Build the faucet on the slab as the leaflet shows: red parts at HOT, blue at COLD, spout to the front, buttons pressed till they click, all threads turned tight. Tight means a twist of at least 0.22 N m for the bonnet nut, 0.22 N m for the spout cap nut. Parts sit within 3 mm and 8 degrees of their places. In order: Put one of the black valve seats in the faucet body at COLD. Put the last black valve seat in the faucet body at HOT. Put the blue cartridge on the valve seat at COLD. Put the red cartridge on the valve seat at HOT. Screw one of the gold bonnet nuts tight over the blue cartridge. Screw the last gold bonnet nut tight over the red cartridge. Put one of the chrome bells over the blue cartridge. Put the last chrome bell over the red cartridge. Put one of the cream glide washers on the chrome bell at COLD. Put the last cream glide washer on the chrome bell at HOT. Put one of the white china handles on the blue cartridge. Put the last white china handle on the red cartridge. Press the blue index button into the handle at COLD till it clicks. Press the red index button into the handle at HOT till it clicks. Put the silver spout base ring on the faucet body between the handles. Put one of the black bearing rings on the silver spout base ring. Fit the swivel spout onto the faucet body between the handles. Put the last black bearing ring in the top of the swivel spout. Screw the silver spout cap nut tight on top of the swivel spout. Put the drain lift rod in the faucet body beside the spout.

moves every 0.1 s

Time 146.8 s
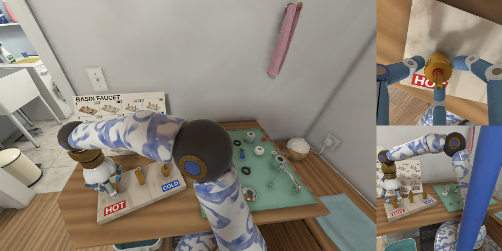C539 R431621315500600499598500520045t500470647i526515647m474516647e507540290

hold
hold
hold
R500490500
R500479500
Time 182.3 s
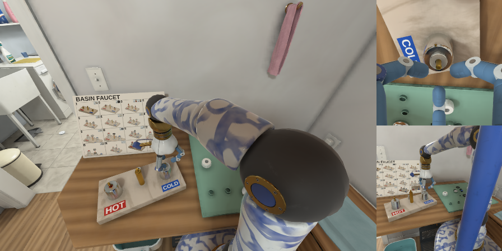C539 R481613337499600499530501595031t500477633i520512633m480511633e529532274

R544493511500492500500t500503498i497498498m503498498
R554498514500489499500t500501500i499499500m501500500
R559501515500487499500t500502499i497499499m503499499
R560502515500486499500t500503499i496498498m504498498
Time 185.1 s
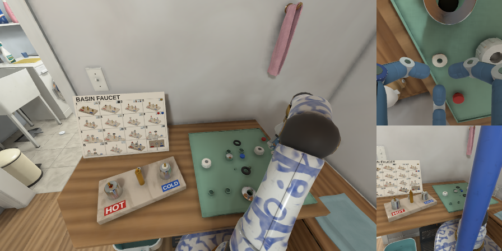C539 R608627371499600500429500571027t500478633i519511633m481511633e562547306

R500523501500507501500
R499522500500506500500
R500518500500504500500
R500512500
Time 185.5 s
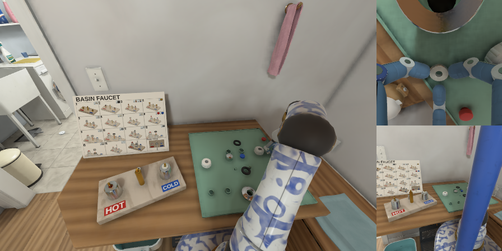C539 R607637371499600499436500576027t500478633i519511633m481511633e563549308

R500505500
hold
Rt500503500i497499500m503498500
Rt500506500i495498500m504497500
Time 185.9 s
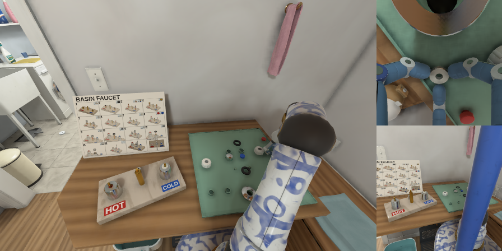C539 R607638371498600500436499576025t500480633i517510633m483510633e563549308

Ri495497500m505497500
Rt500504500i495497500m505497500
Rt500500499i498499498m502499498
R500501500t500502498i495497496m505498496
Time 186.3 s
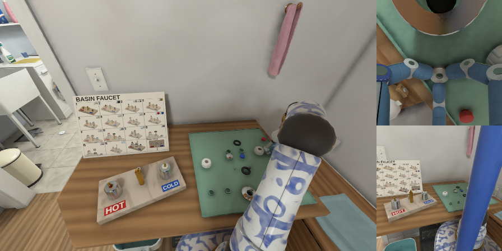C539 R607638372499600500436499576020t500482633i515509633m484508633e563549308

hold
Rt500503498m505498497
Ri494497496m506497496
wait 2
R500491500
R499480499
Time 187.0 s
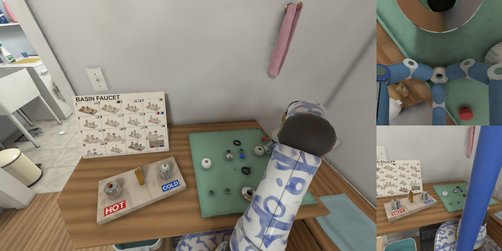C539 R607635371499600500436499576020t500482632i515509633m485508633e563549308

R491469497500499500500
R480465494
R464467489500499500500
R452473485500498500500
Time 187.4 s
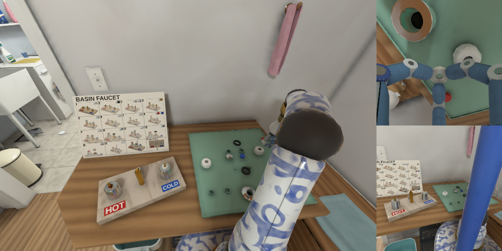C539 R596622368499600500434499575020t500482632i515509633m485508632e557543301

R444480483
R442486483499498501500
R441490483499497501500
R441492483500497501500
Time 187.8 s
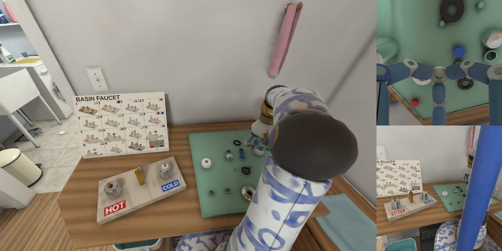C539 R571616360500600500432500573020t500482632i515509633m485508632e544535287

R440492482500497501500
R440492482499497501500
R439492482499497501500
R441492483499498501500
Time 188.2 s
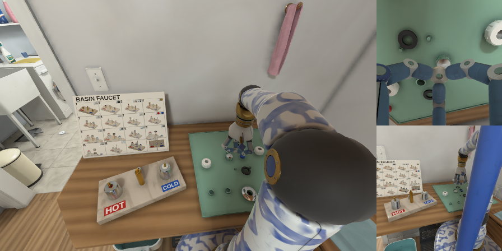C539 R549613353500600500429500570020t500482632i515509633m485508632e536532274

R440492483499497501500
R440492483500497501500
R440493482500497501500
R440493482499497501500
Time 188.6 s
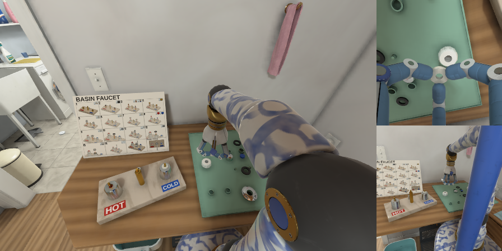C539 R520609344500600500426500567020t500482632i515509633m485508632e532531265

R440492483499497502500
R440492483500497502500
R440492482500497501500
R440492483500497501500
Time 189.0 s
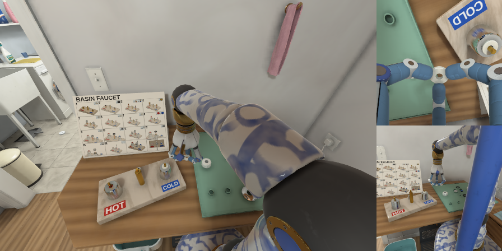C539 R495605336500600500423500564020t500482632i515509633m485508632e531531263

R440492483499497501500
R440492482499497501500
R439492482500497502500
R439493483500497502500
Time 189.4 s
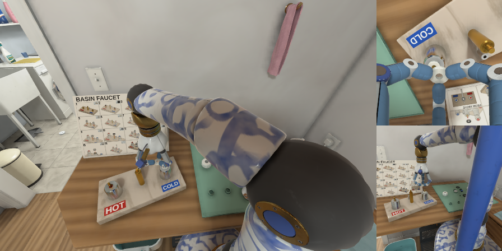C539 R470602328500600500420500561020t500482632i515509633m485508632e529531269

R439494483
R439495483499498501500
R439498482
R441504483500498502500m505497497
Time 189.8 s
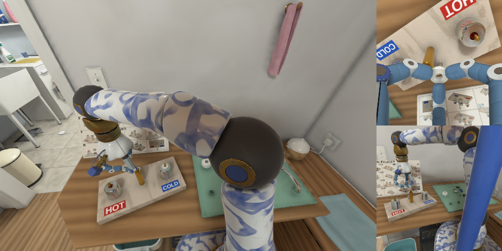C539 R448600321501600500419501559020t500482632i515508633m485508632e520535284

R450513485500498502500
R463520489
R479521494500499501500
R492518498e496505508
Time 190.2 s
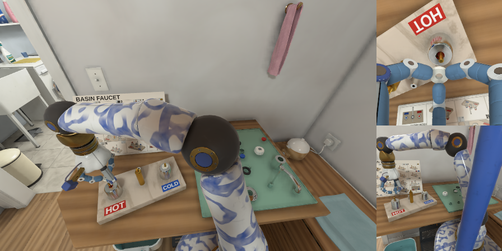C539 R432608316501600500418501557020t500482632i515508633m485508632e510540293

R499510500
hold
hold
hold
R499504499
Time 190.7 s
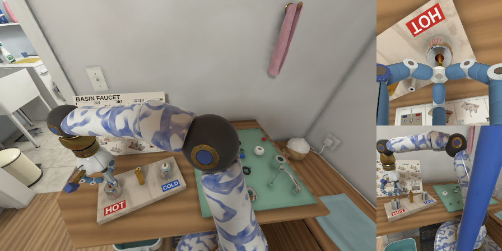C539 R432609316500600500418500557020t500482632i515508633m485508632e510540294

R498508497499500500500
R498510498
R499511499499500500500
R499512499
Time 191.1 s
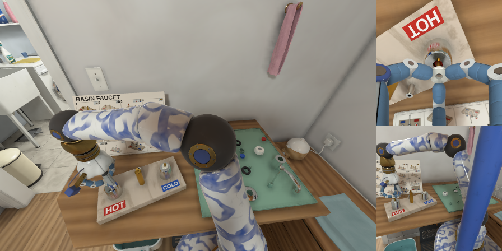C539 R431613315500600499418501557020t500482632i515508633m485508632e509541295

R500513500
R500511500
R500508500t500502498i495499497m503497498
R500505500
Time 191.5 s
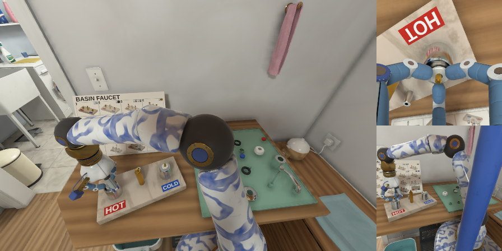C539 R431618315500600498418501557020t500482632i515508632m484508632e509541296

hold
Ri496499498
hold
Rt500502499i497499499m502499499
Rt500501500i499500500m501499500
Rt500499500i501500500m499500500
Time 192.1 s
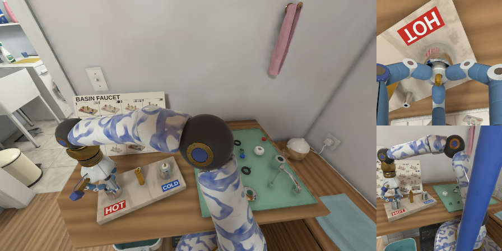C539 R431619315500600498418501557020t500481632i515509632m484508632e509541296

Rt500498500i501501500m499501500
Rt500497500i502501500m498501500
Rt500495500i505503500m496503500
Rt500497500m496503500
hold
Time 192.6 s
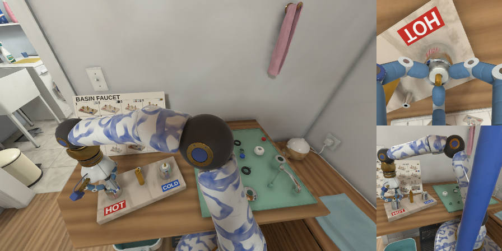C539 R431619315500600498418501557029t500477632i519511632m480511632e509541296

hold
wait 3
R500496500
R500492500
hold
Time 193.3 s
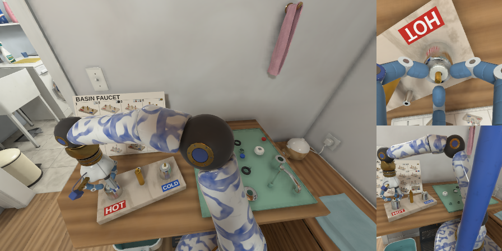C539 R431618315500600498418501557031t500477632i520512632m479511633e509541295

hold
hold
Rt500498502i502501502m498502502
Rt500485511i513507511m488508511
Rt500465516i531518516m469518516
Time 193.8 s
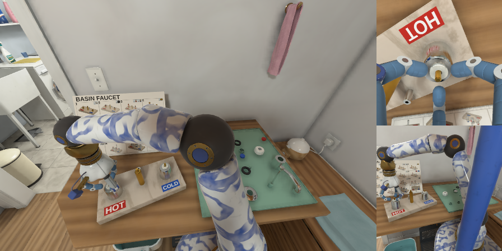C539 R431617315500600498418501557039t500473636i523514636m476514636e509541295

Rt500452512i544525512m457525512
Rt500457503i538522503m462522503
hold
hold
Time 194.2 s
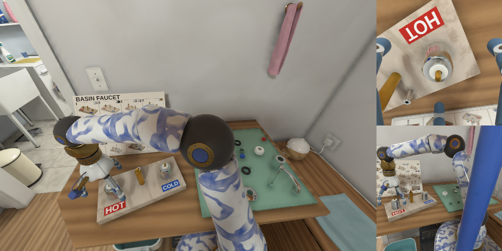C539 R431617315500600498418501557141t500421647i568539648m432539648e509541295

hold
hold
R501494500t500510500i495497500m505497500
R501488500t500513500i490494500m510494500
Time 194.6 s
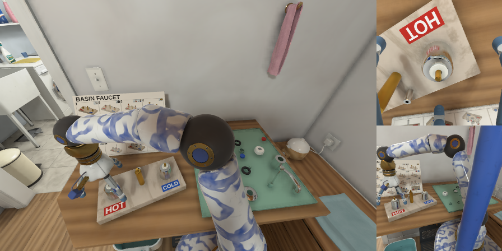C539 R431616315500600498418501557142t500421647i569540647m431540647e509541295

R502480500t500512500i490494500m510494500
R505474502t500508500i491494500m509495500
R513472505t500505500i491494500m509495500
R520474508t500504500i490494500m510494500
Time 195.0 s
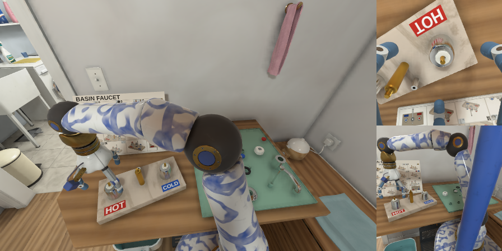C539 R434606316500600499418500557115t500435647i556532647m443533647e512539292

R528479511t500505500i490495500m509495500
R535485514t500506500i490495500m509494500
R540492515t500508500i490494500m510494500
R540497515t500508500i490494500m510494500
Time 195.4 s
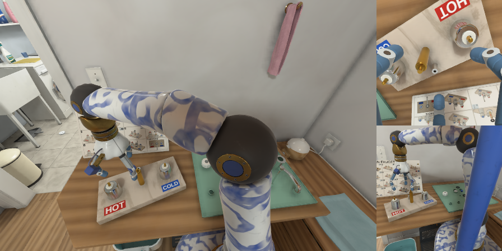C539 R447599322499600498418500557092t500441647i544526647m455526647e521535285

R541501516t500508500i490494500m510494500
R541504516t500508500i490494500m510494500
R541505515t500508500i495497500m505498500
R540505515t500510500i495497500m505497500
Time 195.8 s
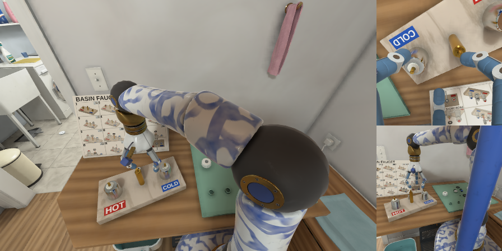C539 R465601329499600498418500557069t500452647i534519647m466520647e527532276

R540505516t500512500
R540506516t500502499i495497499m505497499
R540506516t500505499i492495498m509495498
R540506516t500501500i500500499m501500500
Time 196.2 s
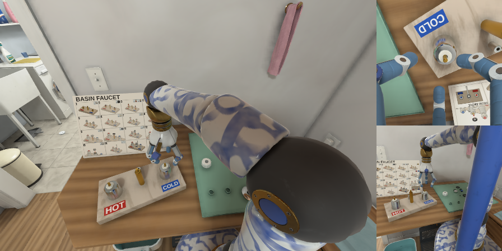C539 R482603336498600498418500557056t500459646i529516646m471517646e529531270

R540506515t500506499i498499499m503498499
R540506515t500503500i504503501m496502501
R540507515i503502501
R539509515
